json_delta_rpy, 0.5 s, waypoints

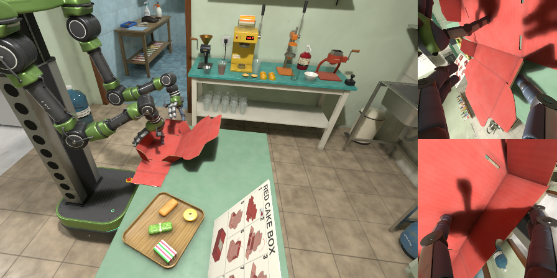R 453 -69 822, -34 -10 -94, -75 -58 33, 126, tips 0 -75 146, 12 74 147, -12 74 147. L 574 79 884, 26 -83 -50, 35 56 -75, 100, tips 0 59 146, 12 -58 146, -12 -59 147. Base. Camera 832 -905 1534, -7 79 -61, 99 12 4

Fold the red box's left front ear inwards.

{"right": {"position": {"x": -1.8, "y": -2.6, "z": -12.0}, "rotation": {"roll": -2.2, "pitch": 3.0, "yaw": -0.6}, "thumb": {"thumb_x": 0.0, "thumb_y": -3.9, "thumb_z": -2.0}, "index": {"index_x": 0.0, "index_y": -1.6, "index_z": 0.1}, "middle": {"middle_x": 0.0, "middle_y": -0.1, "middle_z": 0.1}}, "left": {"position": {"x": -85.0, "y": 50.5, "z": -20.0}, "rotation": {"roll": -3.4, "pitch": 11.1, "yaw": 32.6}, "thumb": {"thumb_x": 0.0, "thumb_y": -0.4, "thumb_z": -0.1}, "index": {"index_x": 0.0, "index_y": 0.6, "index_z": -0.3}, "middle": {"middle_x": 0.0, "middle_y": 0.4, "middle_z": 0.1}}, "base": {"forward": 0.1, "left": 0.0, "turn_left": 0.0}}
